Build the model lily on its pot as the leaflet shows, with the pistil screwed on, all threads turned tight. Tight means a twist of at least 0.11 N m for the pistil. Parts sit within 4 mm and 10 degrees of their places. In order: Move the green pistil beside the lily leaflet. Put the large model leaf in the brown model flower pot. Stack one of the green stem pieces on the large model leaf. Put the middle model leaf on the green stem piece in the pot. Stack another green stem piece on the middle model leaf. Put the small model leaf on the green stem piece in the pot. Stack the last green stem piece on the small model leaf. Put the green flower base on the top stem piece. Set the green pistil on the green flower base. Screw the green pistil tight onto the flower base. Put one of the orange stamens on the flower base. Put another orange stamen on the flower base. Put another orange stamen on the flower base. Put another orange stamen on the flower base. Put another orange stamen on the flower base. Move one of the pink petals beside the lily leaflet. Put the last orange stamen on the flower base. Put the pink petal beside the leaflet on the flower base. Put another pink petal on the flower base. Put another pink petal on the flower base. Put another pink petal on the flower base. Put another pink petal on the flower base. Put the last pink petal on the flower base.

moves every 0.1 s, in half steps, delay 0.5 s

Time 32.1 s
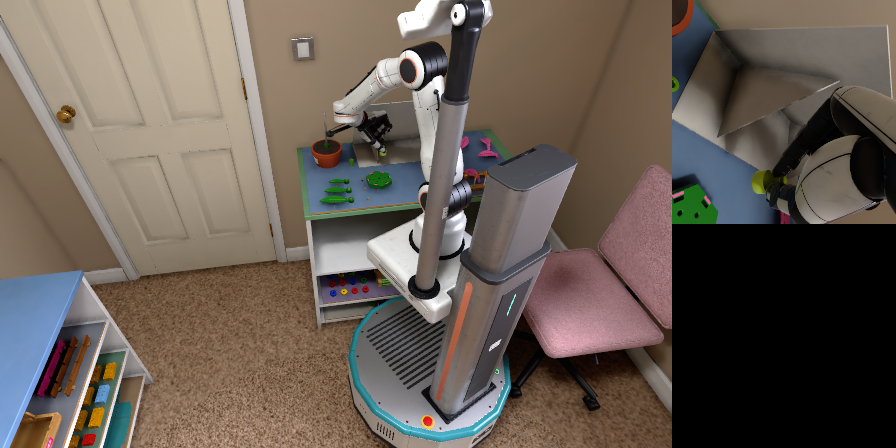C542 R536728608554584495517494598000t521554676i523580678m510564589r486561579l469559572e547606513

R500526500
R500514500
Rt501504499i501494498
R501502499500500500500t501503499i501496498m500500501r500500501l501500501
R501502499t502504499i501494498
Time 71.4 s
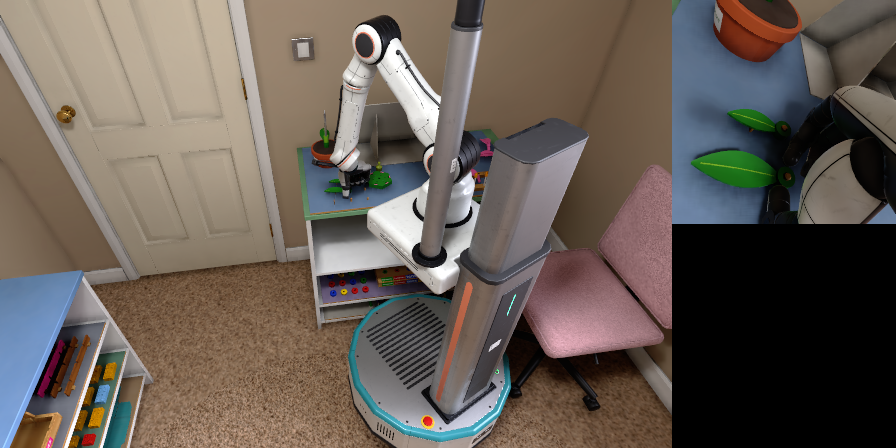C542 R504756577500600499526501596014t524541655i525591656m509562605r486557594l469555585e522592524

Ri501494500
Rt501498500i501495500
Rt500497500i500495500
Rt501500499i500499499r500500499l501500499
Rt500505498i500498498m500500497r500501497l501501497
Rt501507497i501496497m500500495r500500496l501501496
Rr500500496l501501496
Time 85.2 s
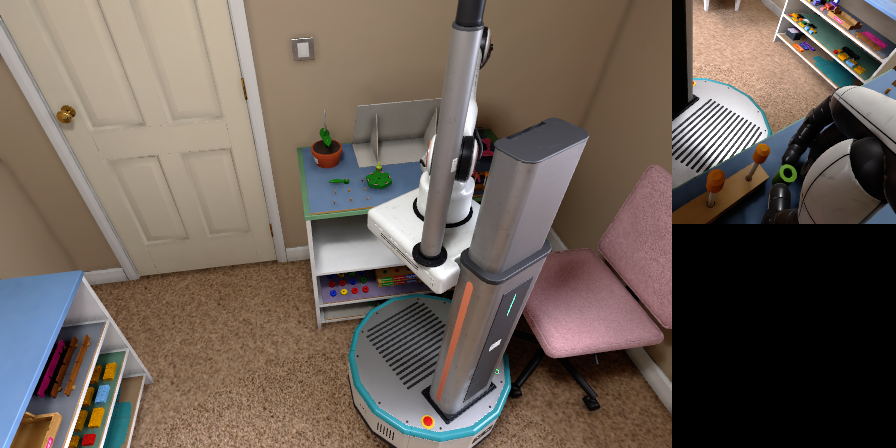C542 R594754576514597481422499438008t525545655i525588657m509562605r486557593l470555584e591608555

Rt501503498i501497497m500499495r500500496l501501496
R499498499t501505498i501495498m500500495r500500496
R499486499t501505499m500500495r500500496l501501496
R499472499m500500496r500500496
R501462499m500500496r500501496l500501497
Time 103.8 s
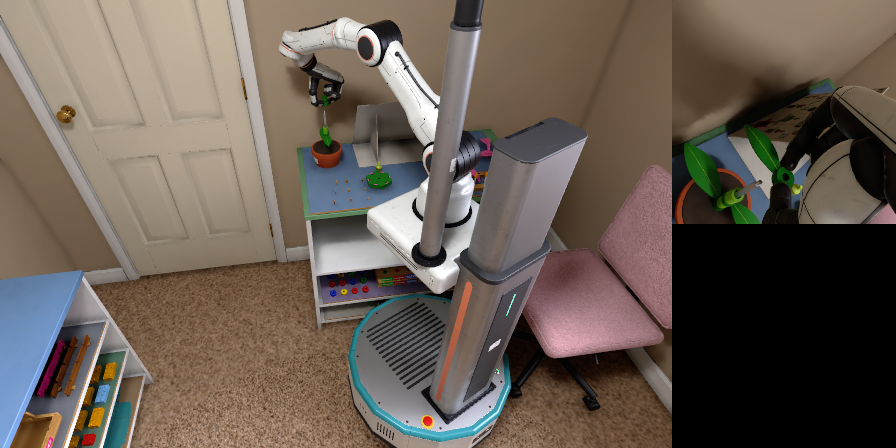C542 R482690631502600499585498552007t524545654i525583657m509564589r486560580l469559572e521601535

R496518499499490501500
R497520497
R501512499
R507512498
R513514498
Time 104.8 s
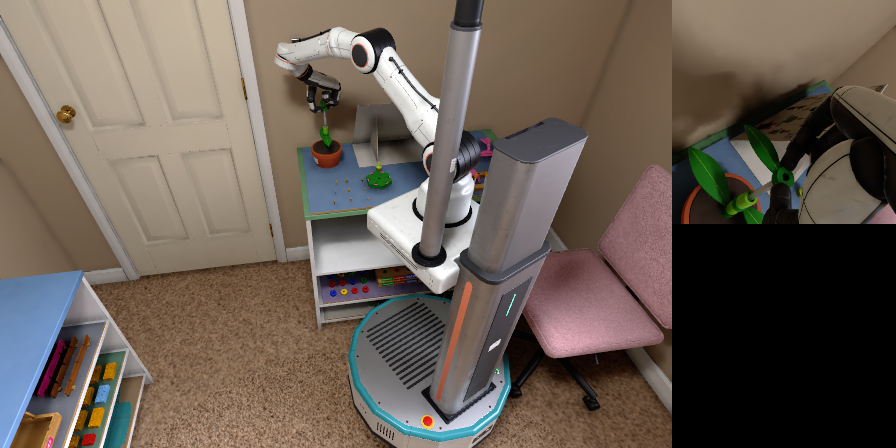C542 R481697632504600501585496553007t524545654i525583657m509564589r486560580l469559572e521602535

hold
hold
R504518498512500505500
R504536498522498512500
R504544496522498514500
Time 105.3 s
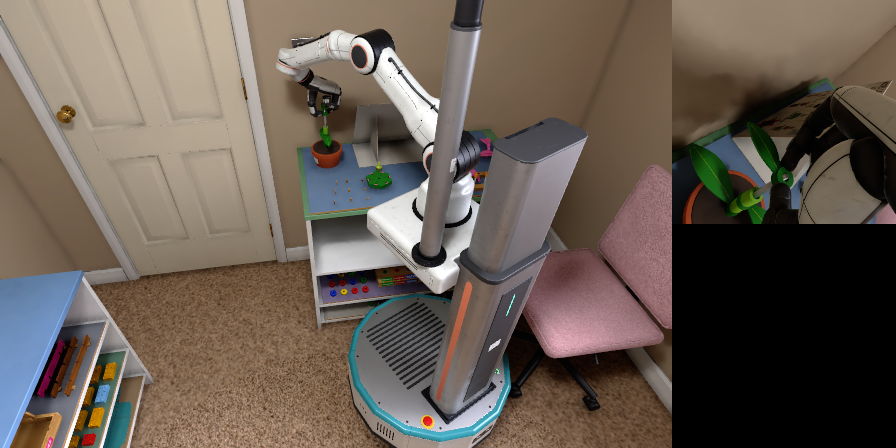C542 R481700632504600501585496553007t525545654i526583657m509564589r486560580l469559572e520604536

R504544496519500512500
R503538497512500508500
R501528499
R504520498
R503514500
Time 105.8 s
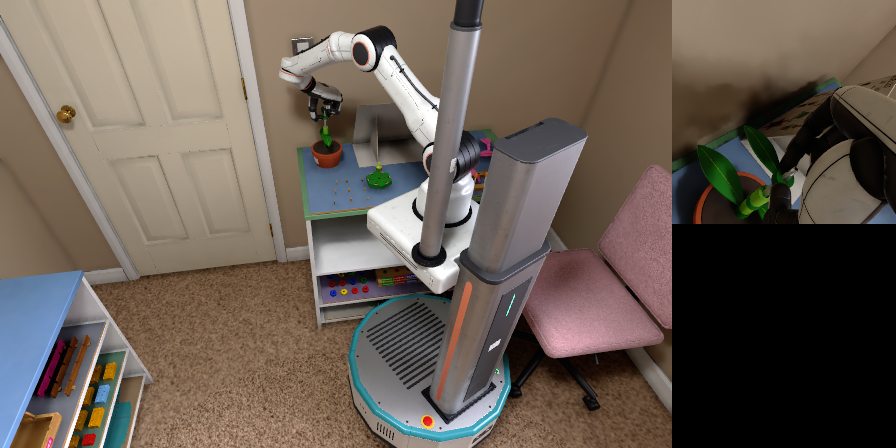C542 R481707632497599513584495553007t525545654i526583657m509564589r486560580l469559572e522600533

R501506499
R501502499
hold
hold
Rt500502499i501497498
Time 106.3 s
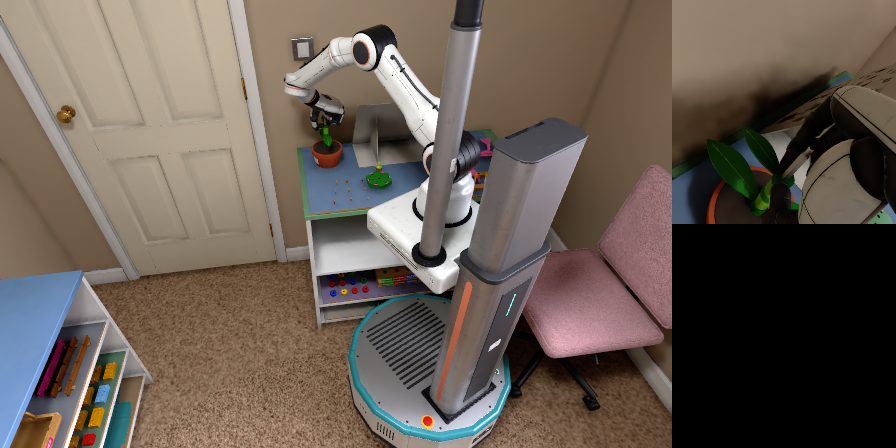C542 R481715632494598518585496553007t525545654i526583656m509564589r486560580l469559572e521601534

Rt500500501i500499500
Rt500499500i500501500
Rt500498500i499502500
Rt500498499i500503500
Rt500497500i500503500
Rt500497500i499506500m500498506r500500504l501498504
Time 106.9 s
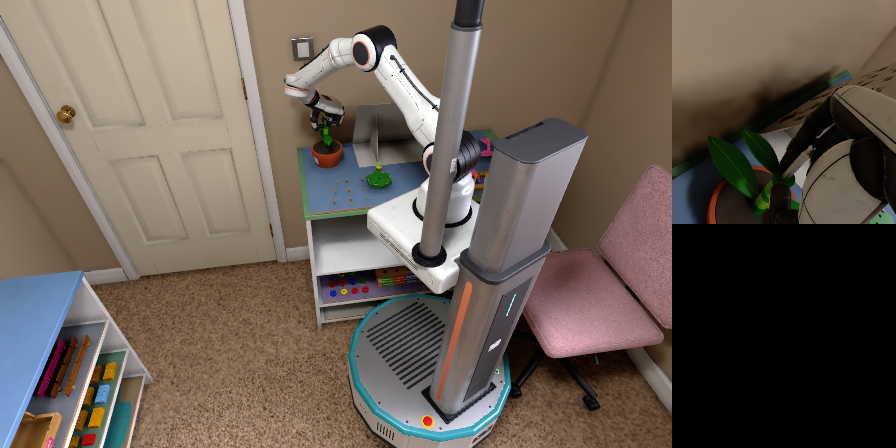C542 R481715632494598518585496553007t525545654i526583656m509564589r486560580l469559572e521601534

Rt500499500m500499508r500498505l500498504
Rt500501500m500500508r500496506l501497508
Rm500500508r500498507l500499505
R503488497m500499507r500499506l500500504
R505468494t500501500r500501505l501500502
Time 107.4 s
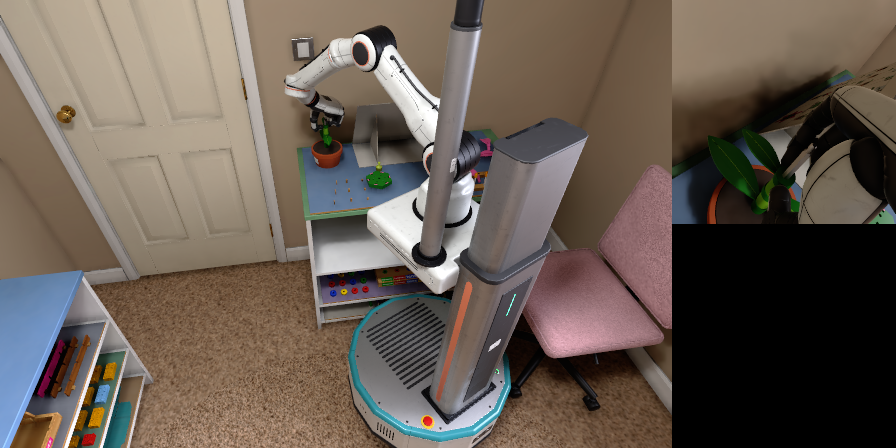C542 R481715632494598518585496553013t524541654i525587656m509564590r486560580l469559572e521601534

R507446490m500500503r500500503l501500502
R508430485r500500503l501500502
R510420482t500499500i500501500l500500502
R518410484499504499500l500499502
R539422481499508499500
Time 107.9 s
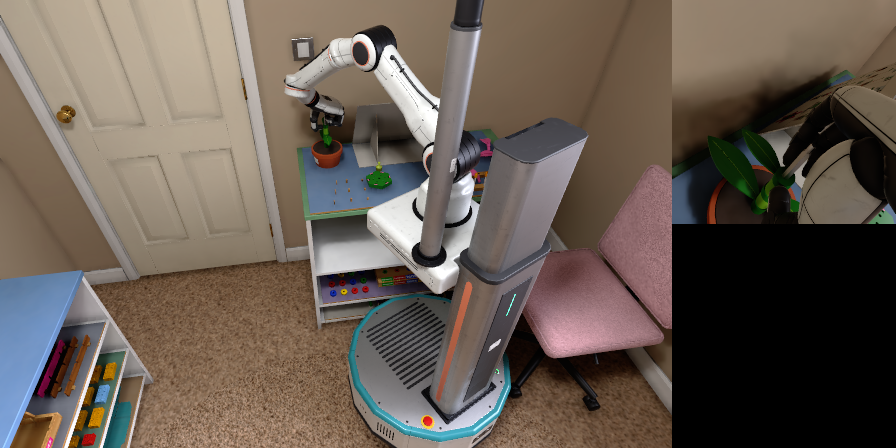C542 R481714632494598518585496553014t524542654i524591657m509562603r486557590l469556581e522599533

R570438480499510499500
R594458474497512500500
R606468472497514500500
R608478471499514499500
R606484472499514499500
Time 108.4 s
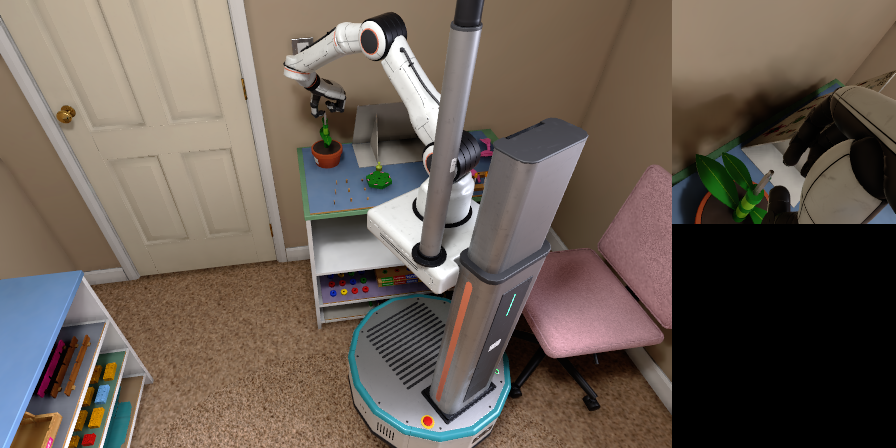C542 R484693628494598518585495552014t524541655i524592657m509562605r486557594l469556584e529588525

R606488472499514499500
R609492472499514499500
R606496472497516497500
R606498472497516497500
R608500473499516499500
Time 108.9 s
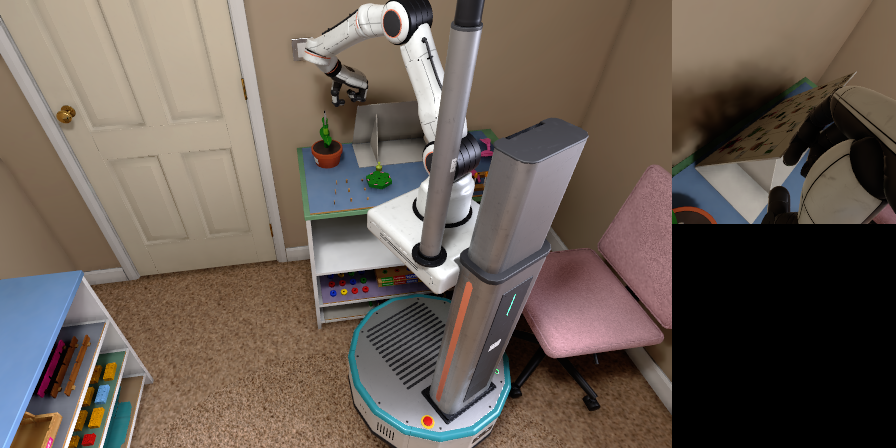C542 R507684622495598518590496543015t524541655i524592657m509562605r486557594l469555585e541578518

R606502472499516499500
R608506471499516499500
R606506472499516499500
R603508472499516499500
R606510472497518497500
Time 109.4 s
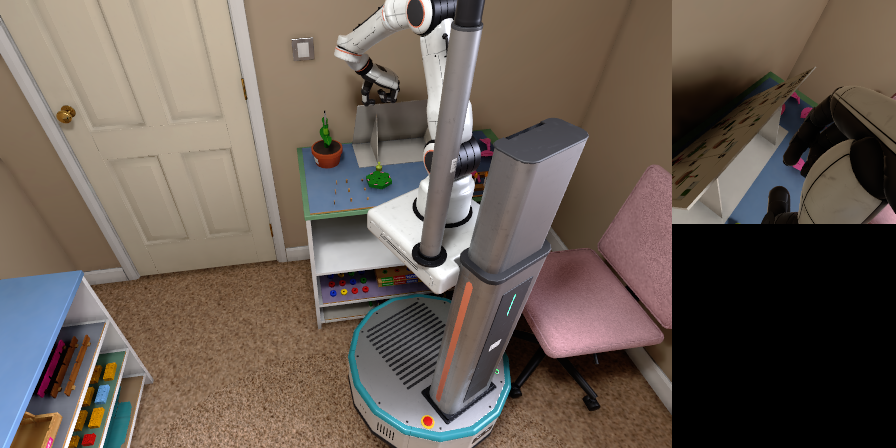C542 R535682615497599517595497531015t524541655i524592657m509562605r486557594l469555585e553571509

R606514472497518497500
R605516473499516499500
R603518472500516497500
R603520472500516497500
R602524474499518499500
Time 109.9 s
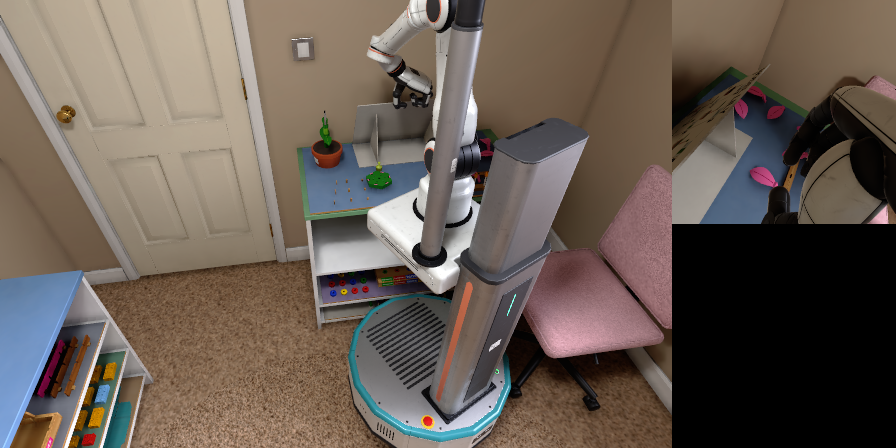C542 R567684607498599516599499516015t524541655i524592657m509562605r486557594l469555585e564567501

R601526475499518499500
R602530474500516497500
R599532474500516497500
R599536474500516497500
R598540475500516497500
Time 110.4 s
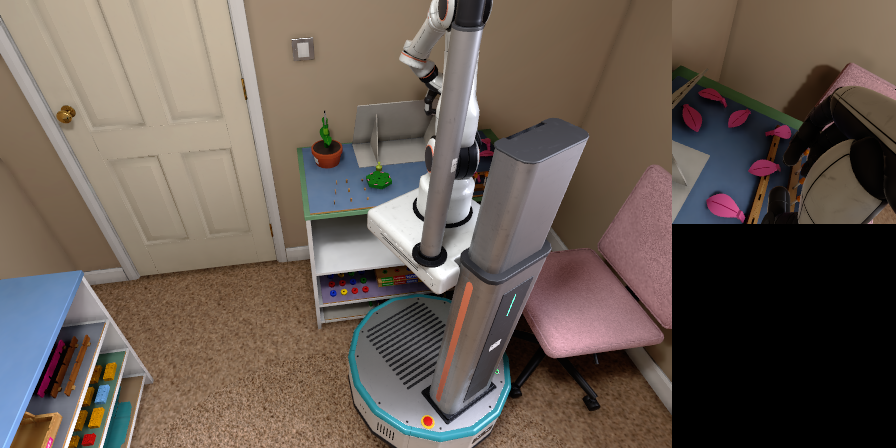C542 R596689600500599515600500501015t524541655i524592657m509562605r486557594l469555585e569567500

R595546475500516497500
R591550477500514497500
R587558479500514497500
R584566479499514499500
R576572482500514497500
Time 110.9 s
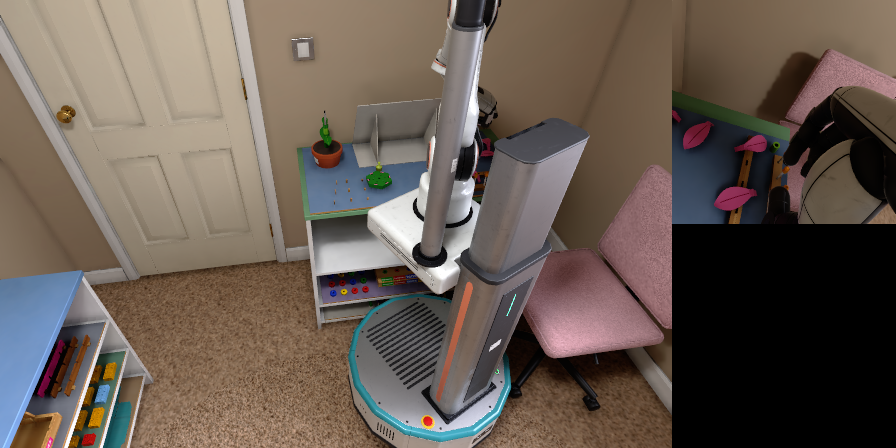C542 R620697594501599514599501488015t524541655i524592657m509562605r486557594l469555585e573568504

R569578484500514497500
R557588484500512497500
R543594488500510497500
R529592491500510497500
R514576496500508497500
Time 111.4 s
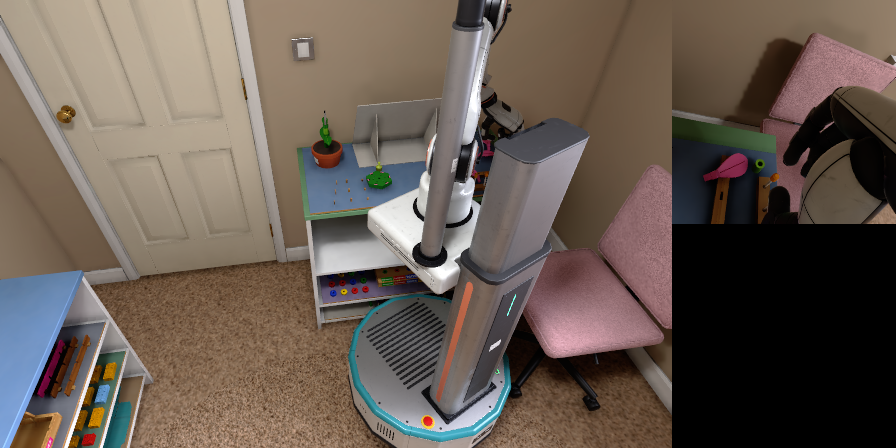C542 R647714587501599513596502474015t524541655i524592657m509562605r486557594l469555585e586575519

R504550498
R500520500500502497500
R499504499501502499500
hold
hold
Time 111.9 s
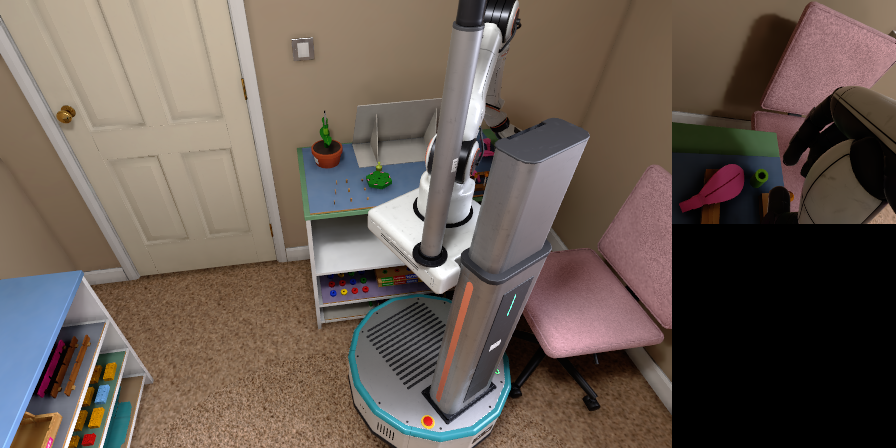C542 R659738583502599511593502464015t524541655i524592657m509562605r486557594l469555585e598588534

R514516502
R527534503501500499500
R526544502
R516540501
R507534498
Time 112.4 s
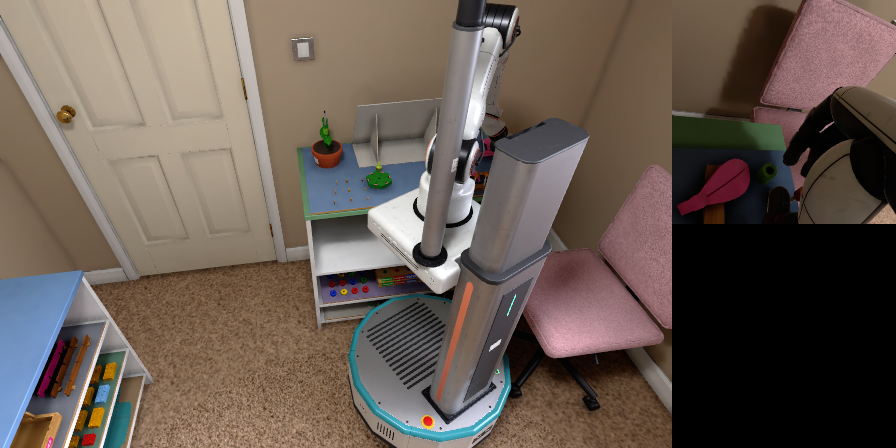C542 R660743583503599512593501463015t524541655i524592657m509562605r486557594l469555585e599590536

R500524500
R499512499
R499502499
hold
Rt500503500i500497500
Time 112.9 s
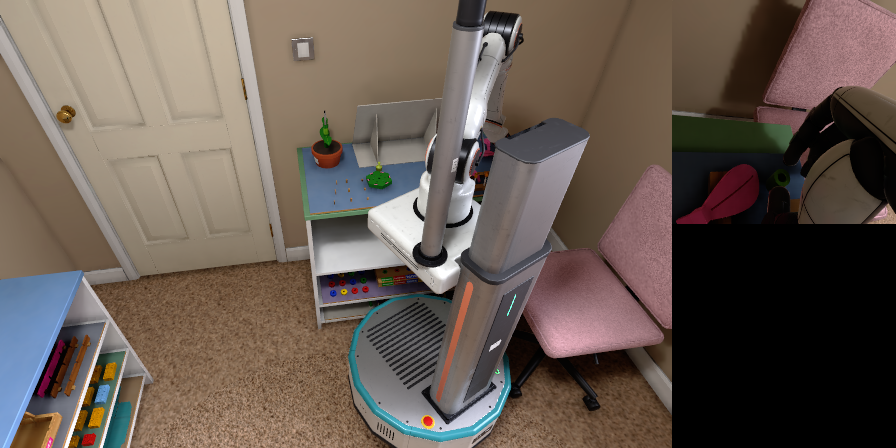C542 R665752584503599512593501463015t524541655i524592657m509562605r486557594l469555585e605598541

Rt500505500i501495500
Rt500505500i501495500
Ri501495500
Rt500502500i500495500
Rt500502500i500495500
Rt500498499i500499499
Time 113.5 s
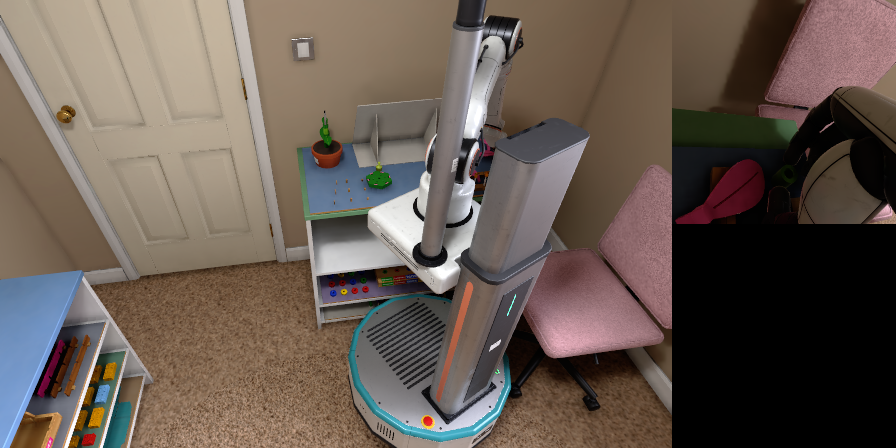C542 R665755584504599512593501463012t525543655i525591657m509562605r486557594l469555585e605599542

Rt500501499i500498498m500500498r500501498l501500498
R499496499t500503498i500497497m500499495r500500496l501501496
R499486499i500497499r500500496
R499472499t501504499i501496499m500500495r500500496l501501496
R499462499m500500495r500500496l501501497
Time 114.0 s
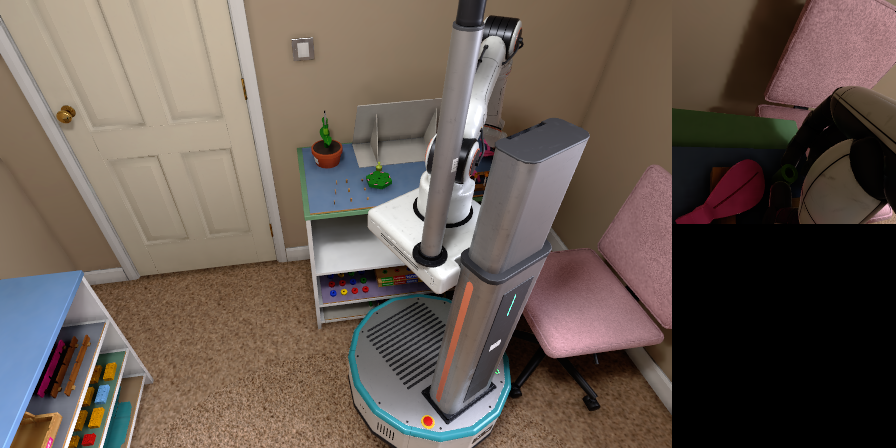C542 R665755584504599512593501463005t524547655i525585657m509562605r486557594l469555585e605599542

R499460499t501504499r500500496l501501497
R499474499i500496499m500500496r499501496l500501497
Rm500500496r499501496l500501497
Rm500500496r500501496l500501497
Rt501505499m500501496r500501496l500501497
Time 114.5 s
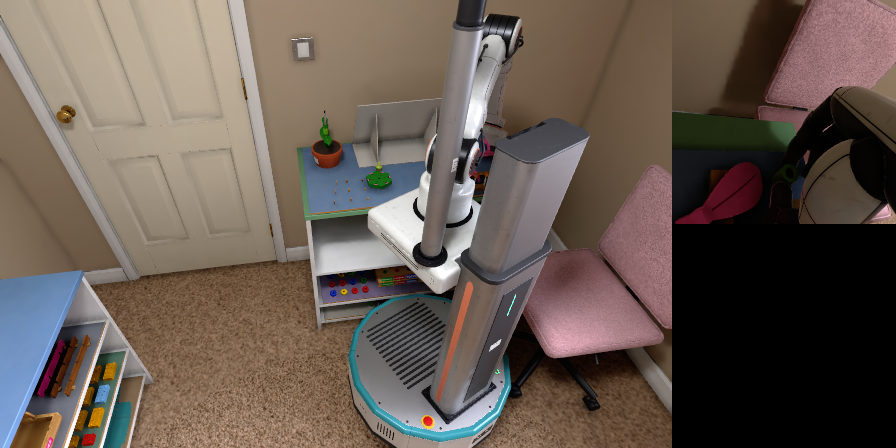C542 R665751584504599512593501462004t524547654i526583656m509562599r486557589l470557579e604596540

hold
Rm500502498r499502498l500501498
R497498500
hold
Ri501495498r500502499
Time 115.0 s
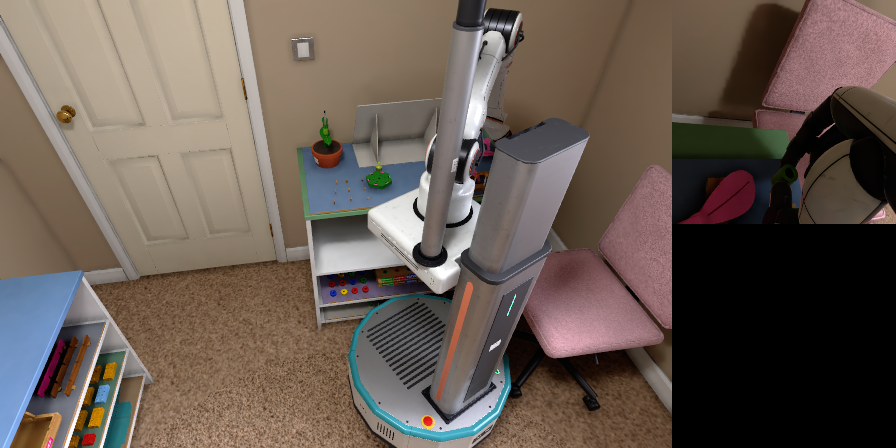C542 R665747584504599512593501463004t524547654i525583657m509562592r486558582l470558574e603594538

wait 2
R494460500500496500500
R489420501500492500500
R476398503500490500500
R465398506500490500500
R451398512500488500500
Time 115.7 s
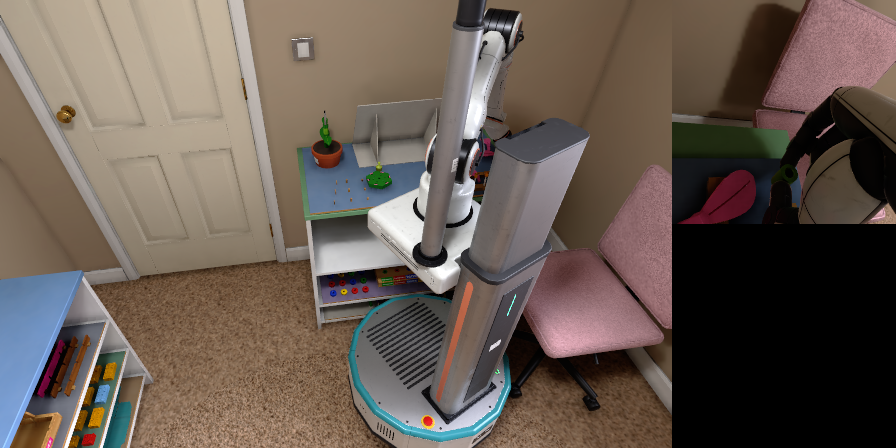C542 R665747584504599512593501463005t525547654i525583657m509564589r486561579l469560572e603594538

R440408516499488501500
R429414516499486501500
R422422518499486501500
R413428521500486503500
R408434524500484503500
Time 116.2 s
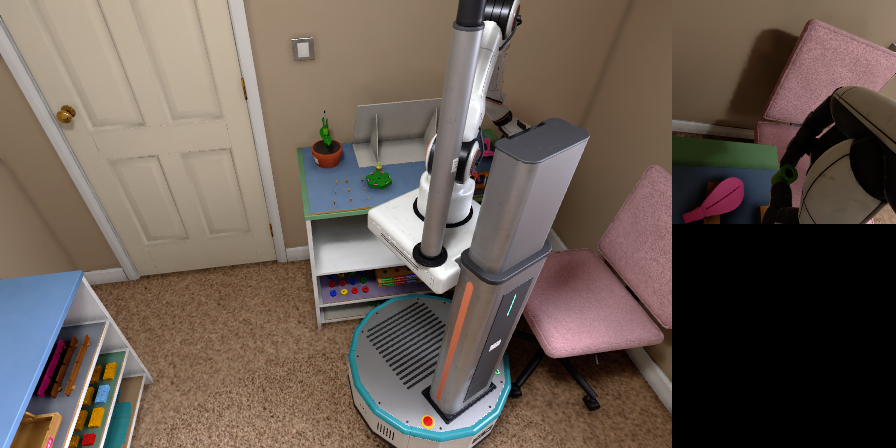C542 R657722586504599513596500471005t525547654i526583657m509564589r486561579l469560572e591578523

R405442525499484501500
R402448525499484501500
R399454525500482503500
R399460525499482504500
R395462527499482504500
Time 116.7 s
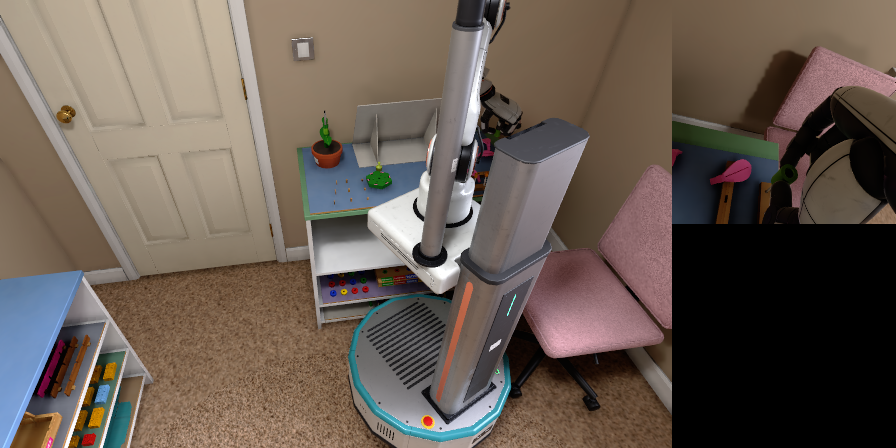C542 R636700592503599514599499484005t525547654i526583657m509564589r486561579l469560572e578569508

R395466527500484503500
R391468528500482503500
R392472529500482503500
R392476529499482504500
R391478528499482504500
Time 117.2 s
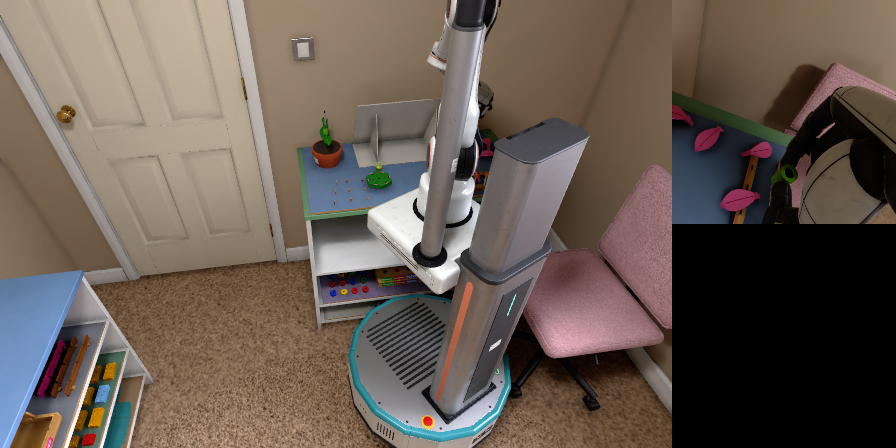C542 R609688599501599514600499499005t525547654i526583657m509564589r486561579l469560572e571567499

R390480530500482503500
R392484527500482503500
R391486528500482503500
R391488528500482503500
R387490530500482503500
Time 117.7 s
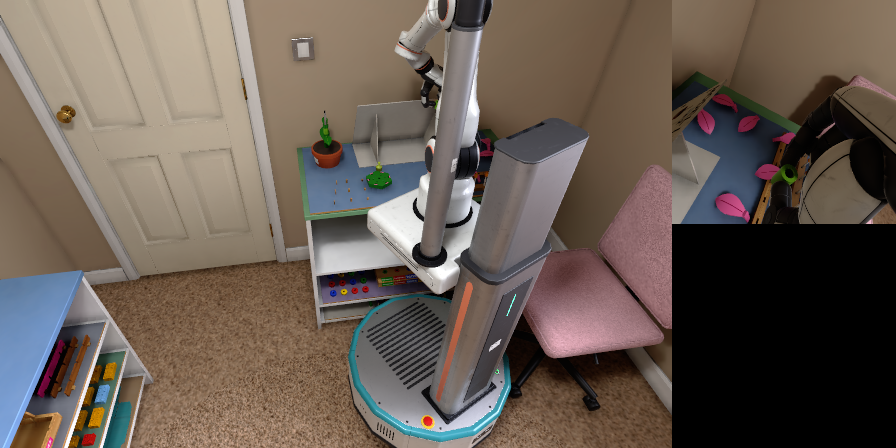C542 R579680606499599514599499514005t525547654i526583657m509564589r486561579l469560572e566567499

R390492530500484503500
R391496528500484503500
R392498527500482503500
R391500528500482503500
R391502528500484503500
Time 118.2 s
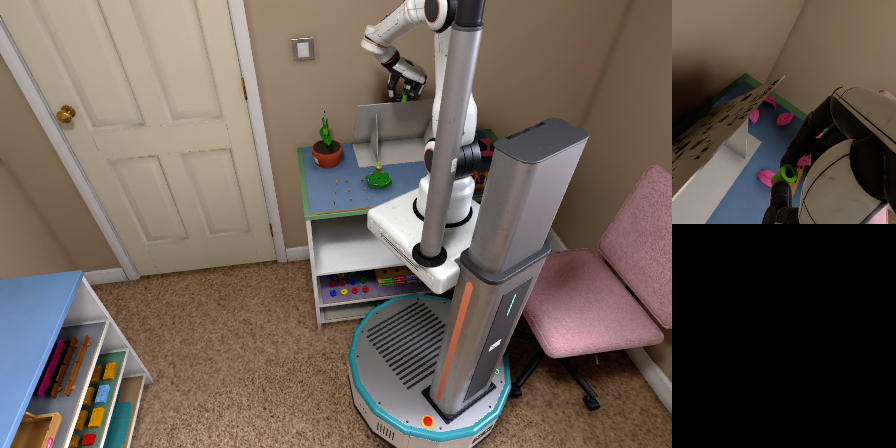C542 R550677614498599514596498529005t525547654i526583657m509564589r486561579l469560572e559569505

R391506528500484503500
R391510528500484503500
R394514528502486504500
R391520528503486503500
R398528526501486501500
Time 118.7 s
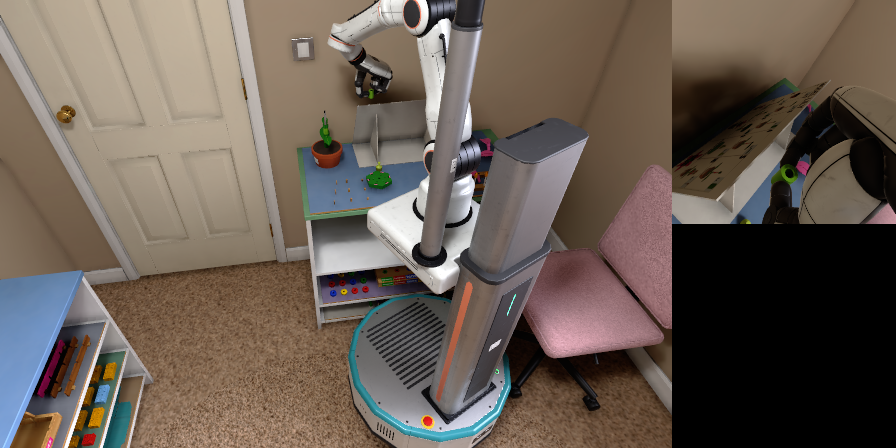C542 R519676622496599513590498543005t525547654i526583657m509564589r486561579l469560572e548574514

R406536523500486503500
R436540517502488504500
R462538509503492503500
R486522504503496503500
R497506500
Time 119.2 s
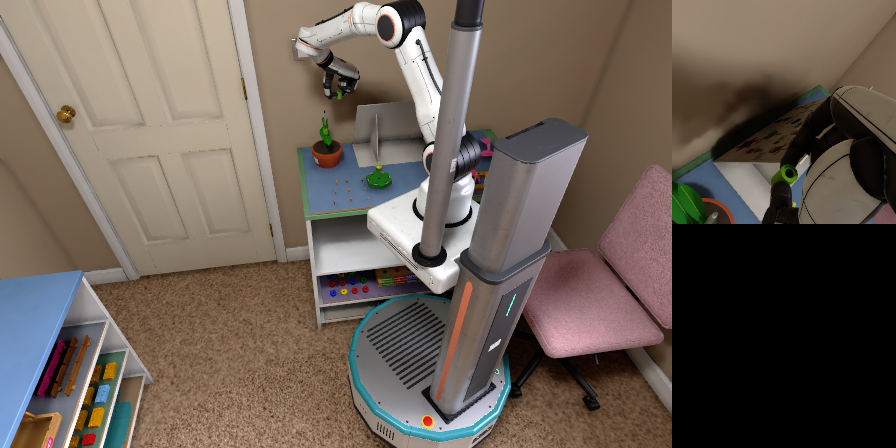C542 R490682629495599512584498554005t525547654i526583657m509564589r486561579l469560572e533585525

hold
hold
hold
hold
R504500498
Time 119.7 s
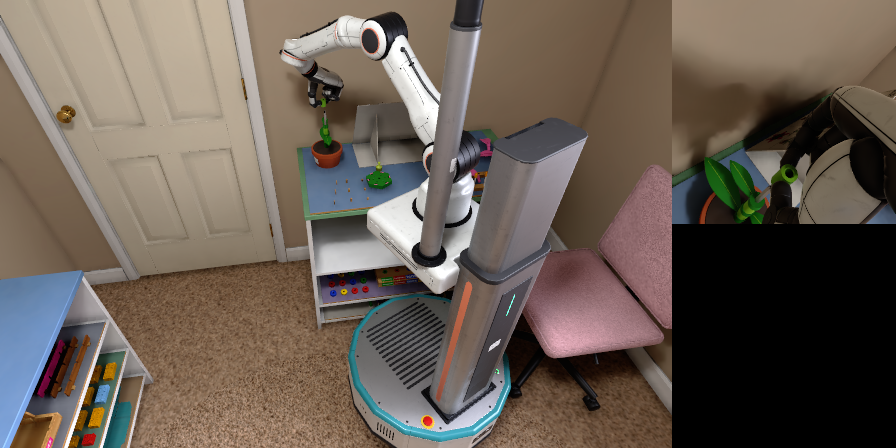C542 R480689632493599512581498559005t525547654i526583657m509564589r486561579l469560572e527591528

hold
hold
R503498500
hold
hold
R500506500500498497500
